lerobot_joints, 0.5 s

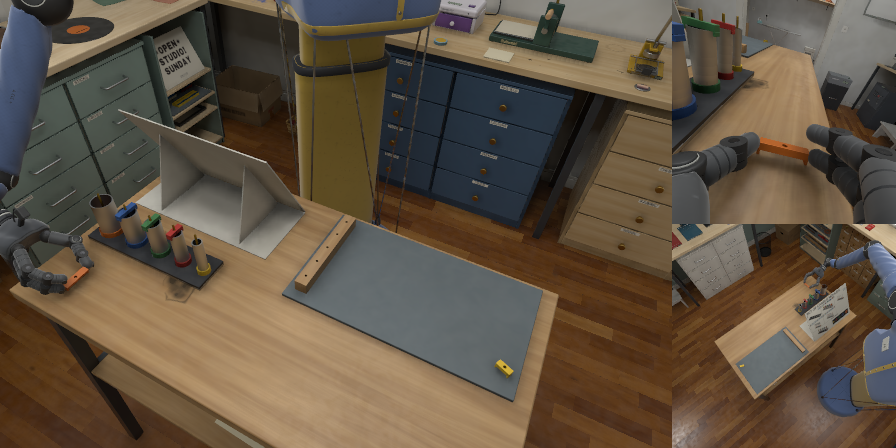R joints 9 74 -73 50 55 64 171, 507 -832 37, 63 69 -37, 77 -61 18, 53, tips 0 -39 177, 15 34 177, -15 39 178. Torso joints 932. Base. Camera 1317 -474 853, -68 22 -70, 28 96 3
{"j1.pos": 9.0, "j2.pos": 74.3, "j3.pos": -73.3, "j4.pos": 50.0, "j5.pos": 55.4, "j6.pos": 64.2, "j7.pos": 171.1, "grip.pos": 35, "thumb_x.pos": 0.0, "thumb_y.pos": -38.7, "thumb_z.pos": 176.7, "index_x.pos": 15.2, "index_y.pos": 33.9, "index_z.pos": 177.4, "middle_x.pos": -15.2, "middle_y.pos": 38.8, "middle_z.pos": 178.2, "t1.pos": 932.3, "forward.pos": 0.0, "left.pos": 0.0, "turn_left.pos": 0.0}

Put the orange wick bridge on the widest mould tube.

{"j1.pos": 6.4, "j2.pos": 72.4, "j3.pos": -68.7, "j4.pos": 47.7, "j5.pos": 56.9, "j6.pos": 66.4, "j7.pos": 172.8, "grip.pos": 24, "thumb_x.pos": 0.0, "thumb_y.pos": -35.3, "thumb_z.pos": 175.7, "index_x.pos": 15.2, "index_y.pos": 33.5, "index_z.pos": 177.3, "middle_x.pos": -15.2, "middle_y.pos": 34.0, "middle_z.pos": 177.2, "t1.pos": 932.3, "forward.pos": -0.1, "left.pos": 0.0, "turn_left.pos": 0.0}
